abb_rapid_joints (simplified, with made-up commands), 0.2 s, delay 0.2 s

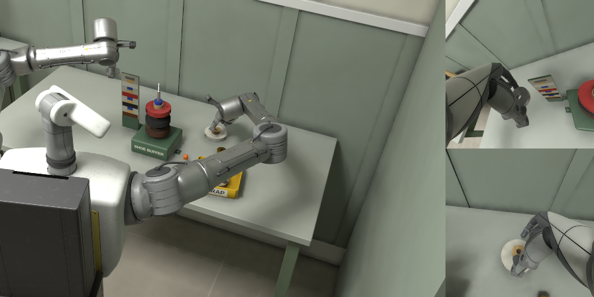R joints 71 67 -78 70 -102 36 -113, 800 -356 795, 22 40 -89, 87 -50 -1, 30, tips 14 19 122, 16 83 123, 6 47 80, -11 43 71. L joints 94 38 -64 98 64 -99 86, 703 28 1029, 0 0 -100, -98 -20 0, 26, tips 15 -20 122, 17 -77 124, 7 -49 68, -11 -47 60. Torso joints 553. Base. Camera -850 -347 1929, 80 -2 -60, 5 -99 10
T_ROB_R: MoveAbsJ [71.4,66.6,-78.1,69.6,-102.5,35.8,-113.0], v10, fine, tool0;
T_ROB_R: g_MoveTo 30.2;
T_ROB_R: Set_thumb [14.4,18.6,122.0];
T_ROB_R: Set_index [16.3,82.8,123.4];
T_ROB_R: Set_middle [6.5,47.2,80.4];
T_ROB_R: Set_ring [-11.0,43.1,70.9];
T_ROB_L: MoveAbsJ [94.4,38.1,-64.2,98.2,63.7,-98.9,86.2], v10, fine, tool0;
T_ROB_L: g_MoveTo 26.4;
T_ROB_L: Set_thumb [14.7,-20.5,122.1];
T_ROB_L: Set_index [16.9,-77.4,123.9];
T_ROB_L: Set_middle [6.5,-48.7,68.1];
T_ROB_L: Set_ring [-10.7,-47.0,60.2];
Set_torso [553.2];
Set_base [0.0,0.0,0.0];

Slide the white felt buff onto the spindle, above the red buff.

T_ROB_R: MoveAbsJ [69.9,65.5,-78.4,68.7,-103.6,34.2,-112.5], v100, fine, tool0;
T_ROB_R: g_MoveTo 22.6;
T_ROB_R: Set_thumb [15.4,23.6,122.1];
T_ROB_R: Set_index [17.4,76.9,123.4];
T_ROB_R: Set_middle [6.5,47.2,80.5];
T_ROB_R: Set_ring [-11.1,43.1,71.0];
T_ROB_L: MoveAbsJ [94.4,38.1,-64.2,98.1,63.8,-98.9,86.1], v10, fine, tool0;
T_ROB_L: g_MoveTo 11.7;
T_ROB_L: Set_thumb [17.7,-31.4,120.2];
T_ROB_L: Set_index [18.8,-65.6,120.1];
T_ROB_L: Set_middle [6.5,-48.8,68.1];
T_ROB_L: Set_ring [-10.7,-47.1,60.2];
